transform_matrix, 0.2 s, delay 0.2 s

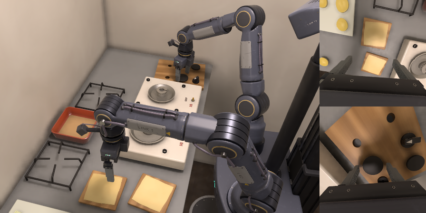R 360 -477 44, 0 0 -100, -50 -87 0, 73. L 525 202 190, 0 0 -100, 0 -100 0, 110. Base. Camera 331 791 1008, 8 -72 -68, -99 -14 3
right matrix: 0.869 -0.495 -0.001 0.360 -0.495 -0.869 -0.001 -0.477 0.000 0.001 -1.000 0.044; gripper: 0.073
left matrix: 1.000 0.000 -0.002 0.525 0.000 -1.000 0.002 0.202 -0.002 -0.002 -1.000 0.190; gripper: 0.110
base: 0.000 0.000 0.000

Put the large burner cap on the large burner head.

right matrix: 0.869 -0.495 -0.001 0.360 -0.495 -0.869 -0.001 -0.476 0.000 0.001 -1.000 0.036
